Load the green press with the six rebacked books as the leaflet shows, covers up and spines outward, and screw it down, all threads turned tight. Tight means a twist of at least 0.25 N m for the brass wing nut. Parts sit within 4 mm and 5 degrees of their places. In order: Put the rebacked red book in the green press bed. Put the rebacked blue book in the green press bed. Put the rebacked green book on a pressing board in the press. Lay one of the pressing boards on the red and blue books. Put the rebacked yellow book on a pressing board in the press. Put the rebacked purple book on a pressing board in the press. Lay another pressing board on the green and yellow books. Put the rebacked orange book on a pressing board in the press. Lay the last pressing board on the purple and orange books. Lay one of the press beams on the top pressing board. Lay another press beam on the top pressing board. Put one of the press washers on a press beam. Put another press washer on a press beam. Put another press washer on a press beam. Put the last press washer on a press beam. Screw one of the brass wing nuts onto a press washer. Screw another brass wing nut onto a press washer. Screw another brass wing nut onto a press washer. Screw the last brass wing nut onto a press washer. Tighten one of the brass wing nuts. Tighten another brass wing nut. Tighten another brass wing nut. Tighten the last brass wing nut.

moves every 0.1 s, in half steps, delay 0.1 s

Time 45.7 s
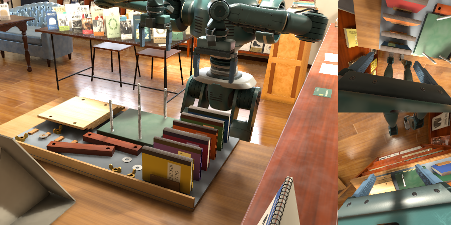C524 R487582592500600499587500451110e430540640 L536588516499600499413500550110e610547522

hold
R500494500 L500494500
R500480500e500482500 L500480500e500482500
R500464500e500464500 L500464500e500464500
R500452500e500454500 L500452500e500454500
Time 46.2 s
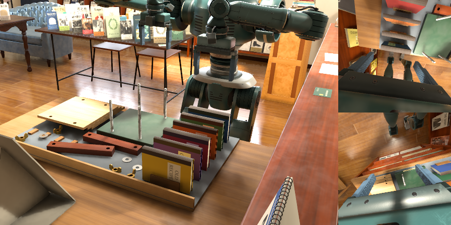C524 R486579591500600499587500451110e431539640 L536585516499600499413500550110e610545522

R500454500e500456500 L500454500e500454500
R500462500e500458500 L500462500e500458500
R500478500e500472500 L500478500e502472499
hold
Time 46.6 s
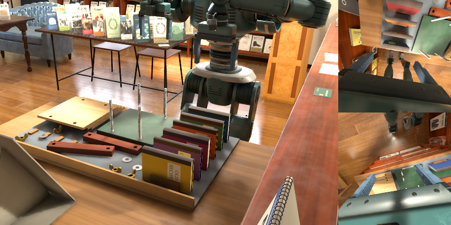C524 R486570592500600499587500451110e431529640 L535576516499600499413500550110e610536522

hold
hold
hold
hold
L498500501
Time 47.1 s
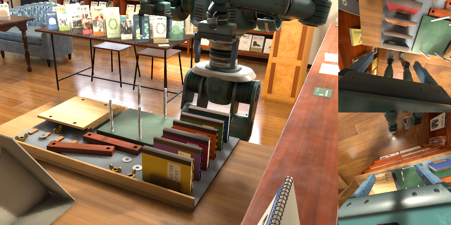C524 R486570592500600499587500451110e430528640 L536576516499600499413500550110e610534522

L498500504501498502500
L495502509506494505500
L490504516511488507500
L485504519515482509500e503500500
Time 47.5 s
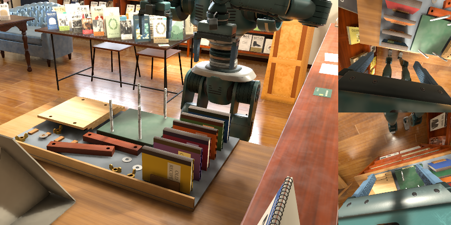C524 R486570592500600499587500451110e430528640 L535576518497600502412496547110e611535522

L480502526520478512500e506498501
L475498532525474513500e506500501
L471498538531468514500e507508499
L466492541535462516500e510510500
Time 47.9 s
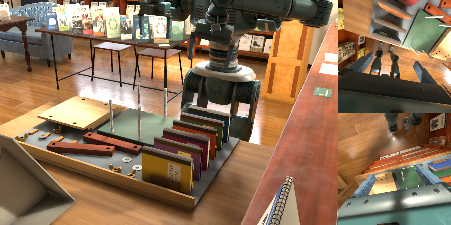C524 R487570592500600499587500451110e430528640 L530576524487598517406483530110e611535522

L462486542542456515500e513510500
L459478545548452513500e511506501
L455470543555446513500e514504502
L452458540561442510500e516512500
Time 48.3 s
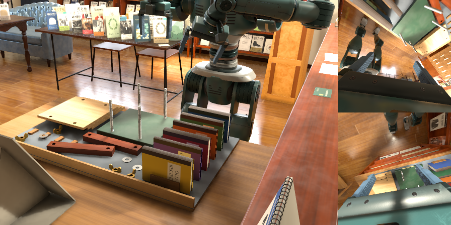C524 R486570592500600499587500451110e430528640 L522573533468586539405470490110e613537522

L449446532569438507500e516514500
L448438521578436502500e517510502
L449430507587434501500e517508502
L450422491594432497500e520512502
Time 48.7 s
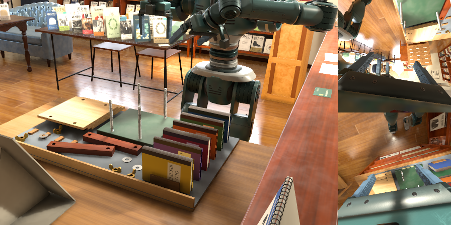C524 R486570592500600499587500451110e430528640 L511561539442558557424486437110e616539523

L452418471603432493500e517514502
L458420449611434489500e514514502
Re502498499 L465424426618436489500e518514504
Re502500499 L475434406625440488500e521514504
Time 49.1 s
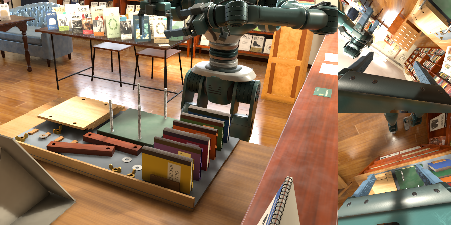C524 R486570592500600499587500451110e430528640 L502544531417519552462549421110e620541523

L485448387633442488500e520516502
L496464371638444491500e521514504
L509486361642448496500e521512504
L522514356644450499500e518510504
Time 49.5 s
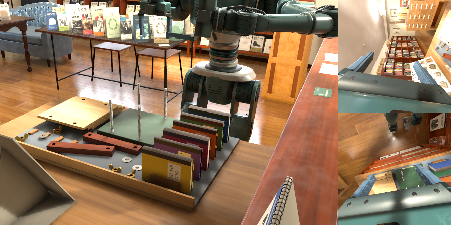C524 R487570592500600499587500451110e430528640 L499535507402490516489599490110e624543524

L535536356646450502500e519512505
L547560365647452507500e519512505
L556584380647452510500
L564604397644450512500e521512507
